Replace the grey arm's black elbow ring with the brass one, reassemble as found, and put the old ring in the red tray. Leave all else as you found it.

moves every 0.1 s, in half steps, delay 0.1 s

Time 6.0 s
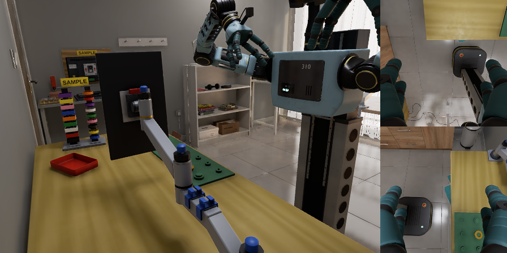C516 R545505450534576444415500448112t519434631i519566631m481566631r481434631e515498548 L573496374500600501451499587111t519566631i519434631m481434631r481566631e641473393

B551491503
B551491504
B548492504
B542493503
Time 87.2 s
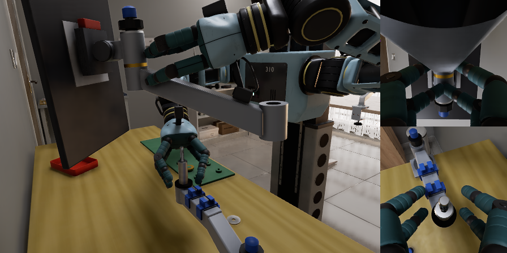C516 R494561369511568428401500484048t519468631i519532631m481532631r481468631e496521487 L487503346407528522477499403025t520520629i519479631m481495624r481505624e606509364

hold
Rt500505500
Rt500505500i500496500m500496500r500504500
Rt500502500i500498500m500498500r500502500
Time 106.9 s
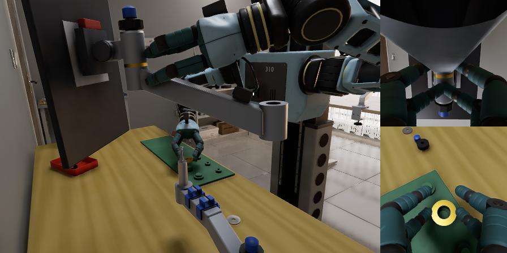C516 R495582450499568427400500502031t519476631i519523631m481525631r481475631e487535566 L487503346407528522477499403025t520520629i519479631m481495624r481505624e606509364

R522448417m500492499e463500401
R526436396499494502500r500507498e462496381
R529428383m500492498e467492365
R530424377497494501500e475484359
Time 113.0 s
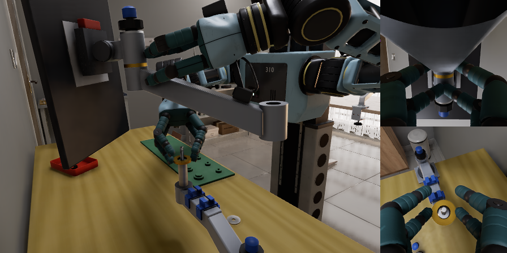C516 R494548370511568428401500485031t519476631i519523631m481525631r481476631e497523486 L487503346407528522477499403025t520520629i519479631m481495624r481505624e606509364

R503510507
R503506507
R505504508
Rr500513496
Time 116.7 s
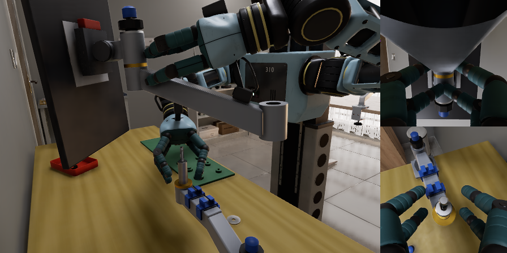C516 R494558370512568428401500484048t519468631i519532631m481532631r481468631e497527487 L487503346407528522477499403025t520520629i519479631m481495624r481505624e606509364

R505400510
R508396517496502500500
R511410531490506501500e473468528
R515428547481510500500
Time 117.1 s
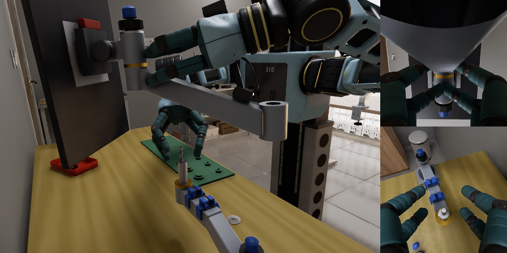C516 R494544371512567427401500484048t519468631i519532631m481532631r481468631e496521487 L487503346407528522477499403025t520520629i519479631m481495624r481505624e606509364

R520458569473516502500
R527480588466518502500 L504488509
R534498600460520500500 L504488512501502506500
R538508604458520499500 L502490515501504506500
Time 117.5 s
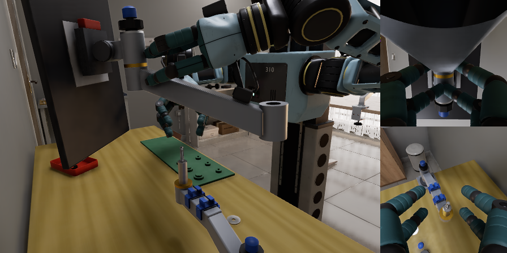C516 R496535378505558419400497492048t519468631i519532631m481532631r481468631e487520498 L487503346407528522477499403025t520520629i519479631m481495624r481505624e606509364

R541512607456520498500 L501490522501506506500
R541512607455520500500 L498492529500510507500
R540512608455522500500 L497492538500512507500
R537510606455522500500 L494492546500516507500
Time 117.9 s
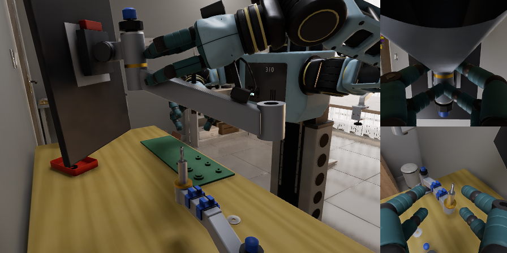C516 R501536394494538408400496505049t519468631i519532631m481532631r481468631e481532516 L486503348407528524474499403025t520520629i519479631m481495624r481505624e606509364

R535508598458522499500e528608579 L493494557501518506500
R530506587462518500500 L490494565501522506500
R524504570469516500500 L487496572501526506500e476496501
R517502551478512501500 L485496576503528507500e467496500
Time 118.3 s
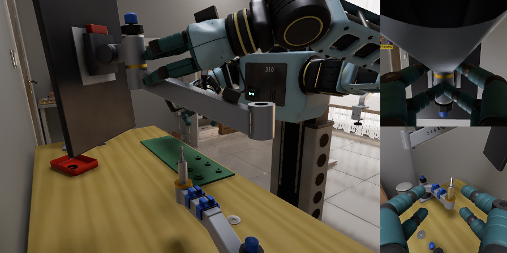C516 R506538408484517403401499516049t519468631i519532631m481532631r481468631e484548529 L485504355410528533465499406025t520520629i519479631m481495624r481505624e604509364

R511500531486508500500 L486498579503528507500e467498500
L485498580503530507500e460506500
L485500580500530507500
L484498582500530507500
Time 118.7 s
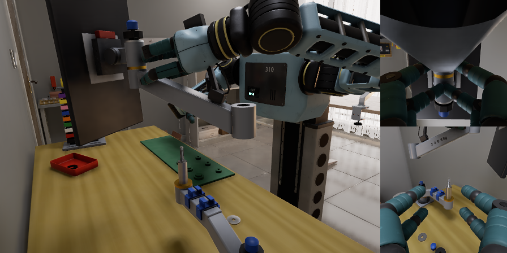C516 R508538414479508403402500522049t519468631i519532631m481532631r481468631e488555534 L482505367416528546452499412025t520520629i519479631m481495624r481505624e599509365

R503498507 L484498582501530506500
L484498585503530507500
L485498583503530507500
L485498583503530507500
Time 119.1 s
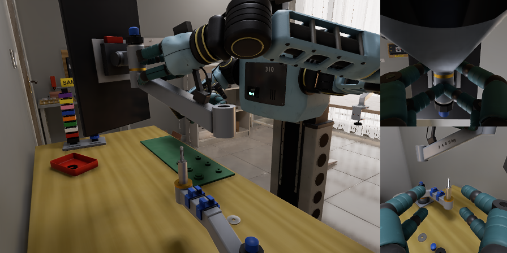C516 R508538414478507403402500522049t519468631i519532631m481532631r481468631e488556534 L479506379424527559438498422025t520520629i519479631m481495624r481505624e593510365

L485498580504528505500
L484498582502528504500
L483498579502528504500
L485500576504528505500
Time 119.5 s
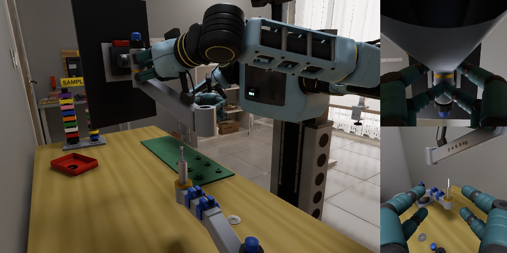C516 R508538415478508403402500522049t519468631i519532631m481532631r481468631e488556534 L476508392434527570426498432025t520520629i519479631m481495624r481505624e586510367

L488504568504524505500
L490506560504522505500
L491506551504518505500
L494504543504516505500
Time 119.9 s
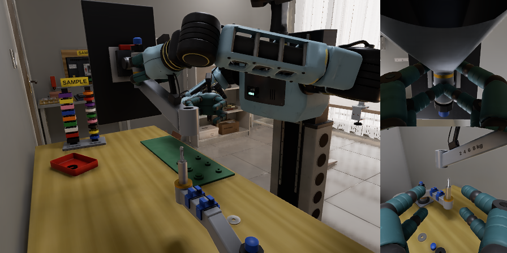C516 R508538415478507403402500522049t519468631i519532631m481532631r481468631e488556534 L473510403445527579418497443025t520520629i519479631m481495624r481505624e578511369

L496506536505510503500
L499506528506508502500
L501504517
L502502511
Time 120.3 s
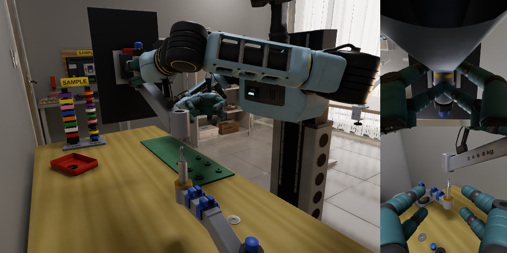C516 R508538415478507403402501522049t519468631i519532631m481532631r481468631e488556534 L471512409451527583414497449025t520520629i519479631m481495624r481505624e574512371

L504500505
L505498503
L505496503505500503500
hold
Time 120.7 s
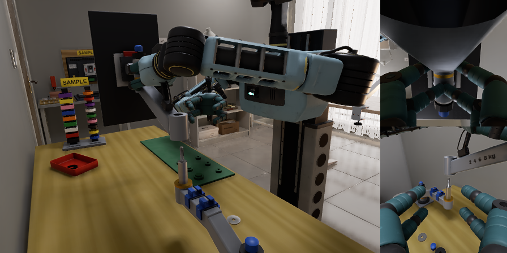C516 R508538415478507403402500522049t519468631i519532631m481532631r481468631e488556534 L471514409452527583413498450025t520520629i519479631m481495624r481505624e573513371

L505492503
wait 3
R503498502
R504500500 L506492499
hold
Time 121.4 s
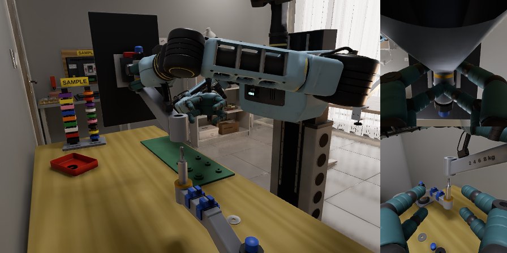C516 R508538415478507403402500522049t519468631i519532631m481532631r481468631e488556534 L471514409452527583413498450025t520520629i519479631m481495624r481505624e573513371

R504498500
hold
hold
hold
R508500498 L507492504
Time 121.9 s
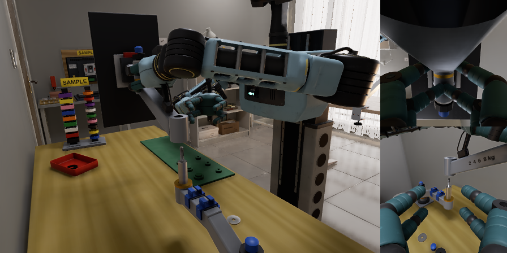C516 R508538414478507403402500522049t519468631i519532631m481532631r481468631e488556534 L471514409452527583413498450025t520520629i519479631m481495624r481505624e573513371

R515504491
R527510479502502501500 L507494504
R539514468502504501500 L508494503
R551520457503508499500e528524430 L508496503
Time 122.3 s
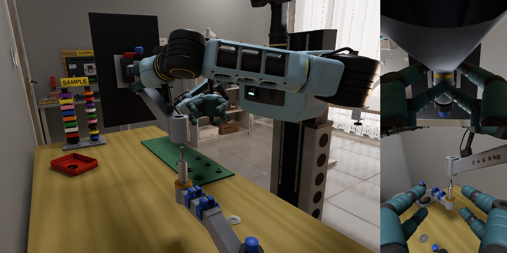C516 R510539412478508403403500522049t519468631i519532631m481532631r481468631e489557532 L471515409452527583413498450025t520520629i519479631m481495624r481505624e574513371

R559524447503508499500e534526420 L508498503
R564526443504508500500e546530416 L508502503
R567528443504508500500e566542418 L508508503
R567528443504510500500 L507512504
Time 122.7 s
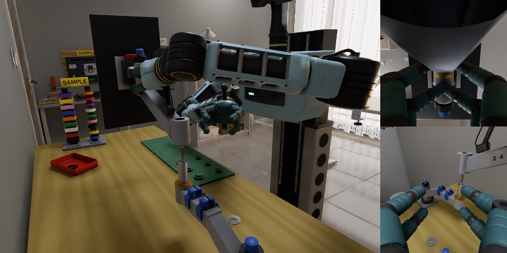C516 R518543403474510404404500526049t519468631i519532631m481532631r481468631e494561520 L472516409452527583413498450025t520520629i519479631m481495624r481505624e574514371

R567526443503510499500 L507516504
R562524447503508499500 L505518503
R555520454503506499500 L503520502
R544516464503504499500 L503518502
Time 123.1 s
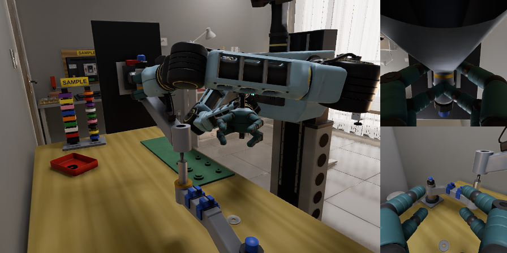C516 R528548394469512406405500531049t519468631i519532631m481532631r481468631e505567508 L472520409452526584413498451025t520520629i519479631m481495624r481505624e575516370

R531510477e525498468 L504516505
R519504488500502500500 L504510505
L504506505
hold
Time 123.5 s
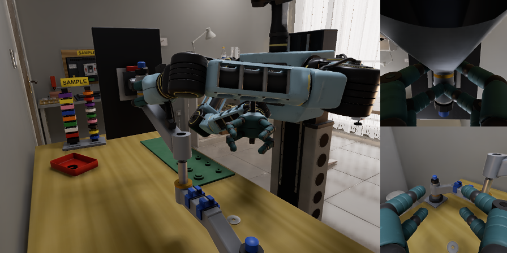C516 R532550389467513406406500533049t519468631i519532631m481532631r481468631e511568502 L472524409452527583413498450025t520520629i519479631m481495624r481505624e575518370

R505498503
hold
L505490503
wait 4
L503492502
hold
L503494502
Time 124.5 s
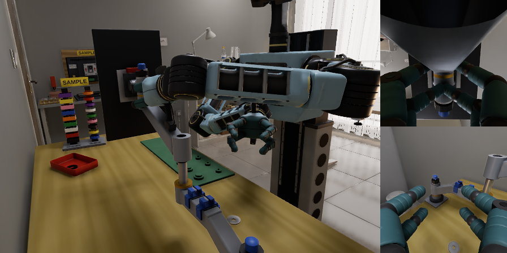C516 R532550389467513406406500533049t519468631i519532631m481532631r481468631e511568501 L472525409452527583413498450025t520520629i519479631m481495624r481505624e575518370

L503496502505500503500
L503498502
L503498502
L505498503
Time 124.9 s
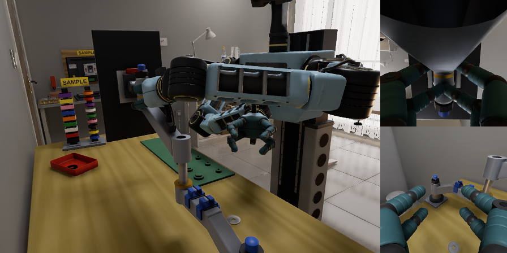C516 R532550389467513406406500533049t519468631i519532631m481532631r481468631e511568501 L472525409452526583413498450025t520520629i519479631m481495624r481505624e575518370

L504496505
hold
hold
hold
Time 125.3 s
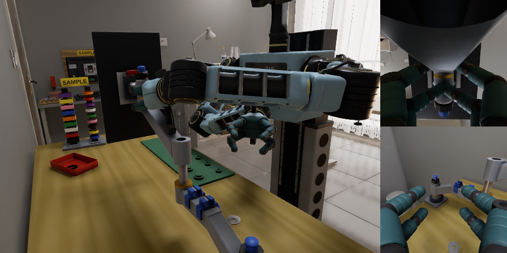C516 R532550389467513406406500533049t519468631i519532631m481532631r481468631e511568501 L472526409452526583413498450025t520520629i519479631m481495624r481505624e575519370

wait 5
L504494505
L504496505
L504498505
L504498505
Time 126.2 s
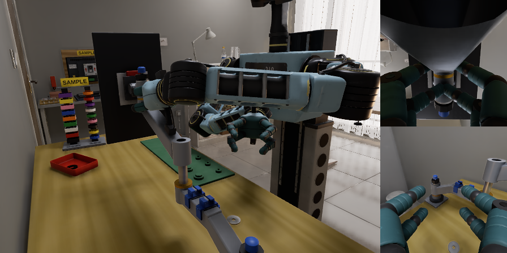C516 R532550389467513406406500533049t519468631i519532631m481532631r481468631e511568501 L472527409452527583413498450025t520520629i519479631m481495624r481505624e575519370

hold
hold
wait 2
L503494502
L503498502
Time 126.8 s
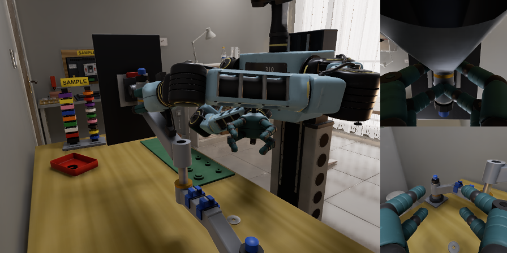C516 R532550389467513406406500533049t519468631i519532631m481532631r481468631e511568501 L472528409452527583413498450025t520520629i519479631m481495624r481505624e575519370

L503502502
L504504505
L504506505
L504508505505500503500
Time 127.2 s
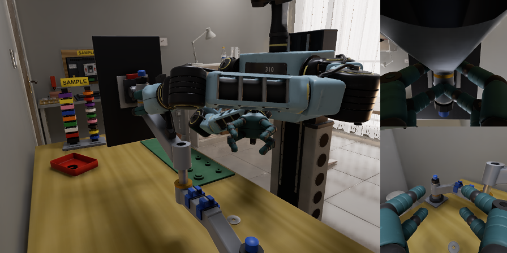C516 R532550389467513406406500533049t519468631i519532631m481532631r481468631e511568501 L472529409452526583413498450025t520520629i519479631m481495624r481505624e575520370

L504510505
L504510505
L504508505
L504508505e494504501
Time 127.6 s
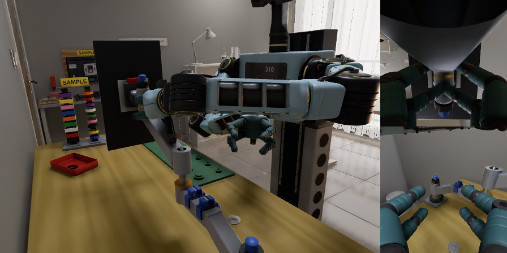C516 R532550389467513406406500533049t519468631i519532631m481532631r481468631e511568501 L472532409452526584413498450025t520520629i519479631m481495624r481505624e575521370

L504508505e494502501
L504508505e494504501
L504508505e494508501
L504506505e492510502
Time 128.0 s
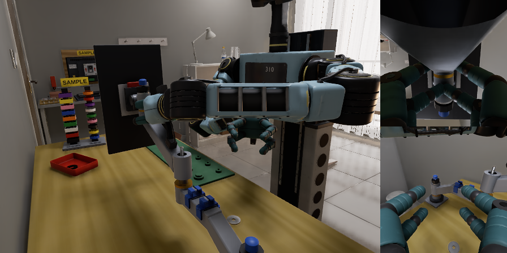C516 R532550389467513406406500533049t519468631i519532631m481532631r481468631e511568501 L472535409452526584413498450025t520520629i519479631m481495624r481505624e575521370

L504504505e492510502
L504500505e492508502
L503500507503500502500e493508503
L503500507e493510503
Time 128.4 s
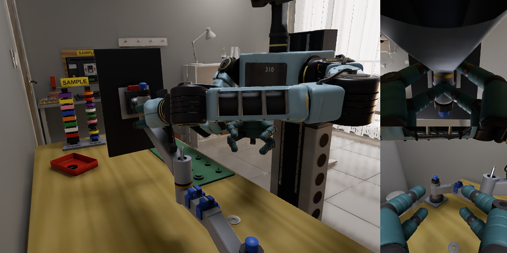C516 R532550389467513406406500533049t519468631i519532631m481532631r481468631e511568501 L472537409452527584413498451025t520520629i519479631m481495624r481505624e575522370

L501498506e491508504
L501498506e491510504
Le493508503
L504494505
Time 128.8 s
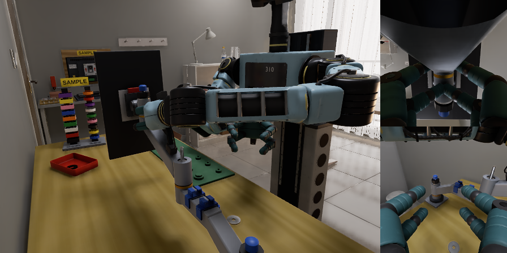C516 R532550389467513406406500533049t519468631i519532631m481532631r481468631e511568501 L472538409452528583413499451025t520520629i519479631m481495624r481505624e575522370

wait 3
L502494504
L501496506505500503500
L501498506
L503500507
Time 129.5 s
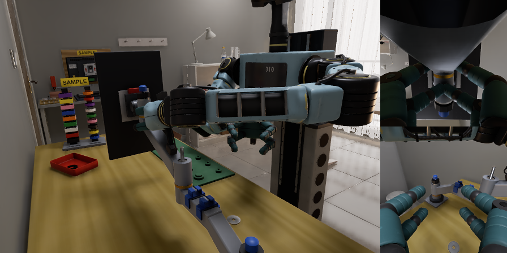C516 R532550389467513406406500533049t519468631i519532631m481532631r481468631e511568501 L472539409452528583413499451025t520520629i519479631m481495624r481505624e575522370

hold
hold
L502496504
hold
hold
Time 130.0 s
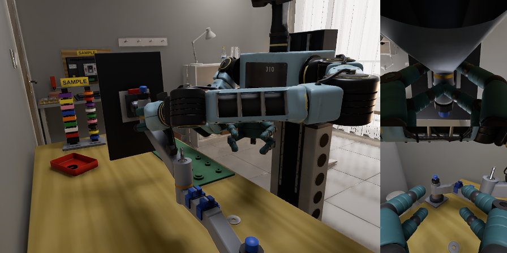C516 R533550389467513406406500533049t519468631i519532631m481532631r481468631e511568501 L472539409452529583413498451025t520520629i519479631m481495624r481505624e575522370

L501500506502500501500t499485494i500525489m500512493r500487492
L501498506t501500500i500499500m500501500r500501500
Lt500502500i500498500m500498500r500502500
L501496506t500504500i500496500m500496500r500504500
Lt499509501i500492500m500486503r500514503
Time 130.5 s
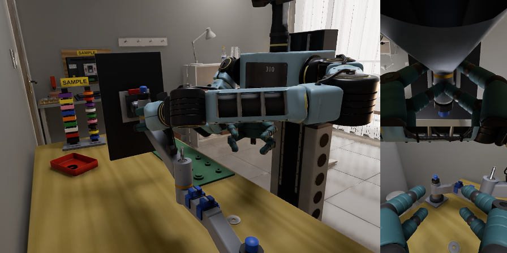C516 R533550389467513406406500533049t519468631i519532631m481532631r481468631e511568501 L472539409452528583413498451030t520522629i519476631m481493625r481508625e575522370

L501498503t499511501i500492500m500482505r500520505
Lt499506501i500495500m500483505r500523506
Lm500487504r500513504
Lm500492502
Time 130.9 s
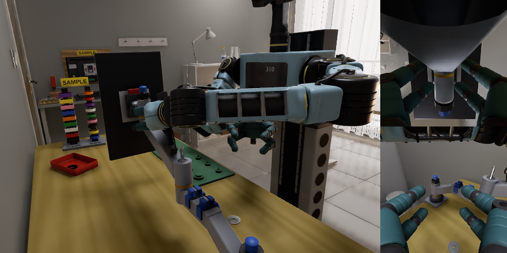C516 R533550389467513406406500533049t519468631i519532631m481532631r481468631e511568501 L472539409452528583413499451046t519532631i519469631m481476629r481527630e575522371

Lm500495501
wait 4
L499500502
L499502502
hold
hold
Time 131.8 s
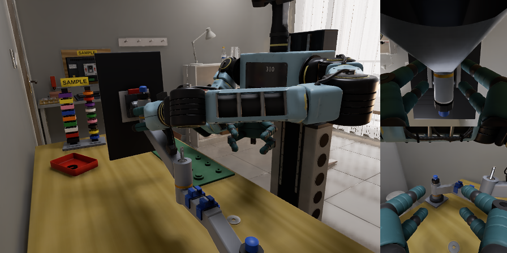C516 R533550389467513406406500533049t519468631i519532631m481532631r481468631e511568501 L472539409452528583413499451046t519531631i519469631m481470631r481531631e574522371

hold
R504498509506498499500 L502498501t500505500i500495500m500494500r500505500
R507496519508494498500 L503494499t500517500i500483500m500482500r500517500
R513494536517486496500 L505488496t500528500i500472500m500471500r500528500
R520492551524480496500 L507482493500500500500t500525501i500470500m500470500r500530500
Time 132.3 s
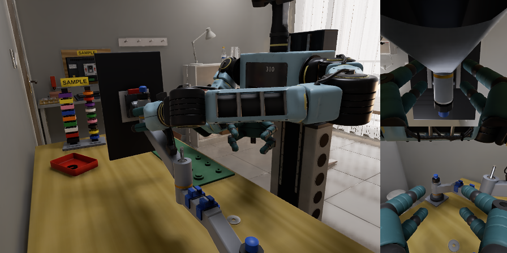C516 R533550390468515406405499532049t519468631i519532631m481532631r481468631e510567502 L472539409452528583413499451058t519538631i519463631m481464631r481536631e574522371

R527492566531472496500e456478522 L509472489t500516500r500521499
R533490575536470495500e451472521 L510462488498500496500t500509500i500490499
R534490581538466496500 L512452484496500495500
R536490582539466494500 L513444482494500494500
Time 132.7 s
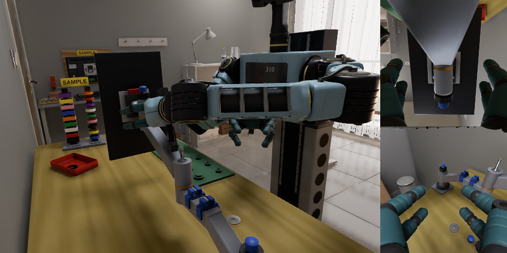C516 R537549399480529406402498520049t519468631i519532631m481532631r481468631e505565505 L473536407452528583413499450111t519564632i519435631m481435631r481565631e575521370

R534490578538466496500 L513440482493500496500
R532490572536470495500 L512442484493500496500
R526492557528476497500 L510452488
R520494543521482497500 L507464493495500497500
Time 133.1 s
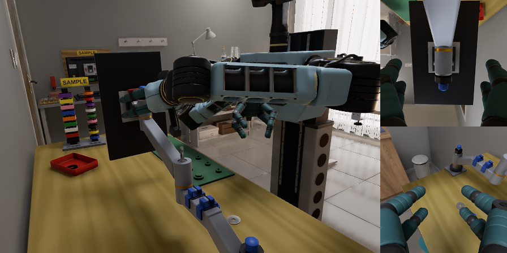C516 R542548411497547412400499502049t519468631i519532631m481532631r481468631e499561507 L475527404453532582413500450111t519566632i519434631m481434631r481566631e576516370

R512496526513488499500
hold
hold
hold
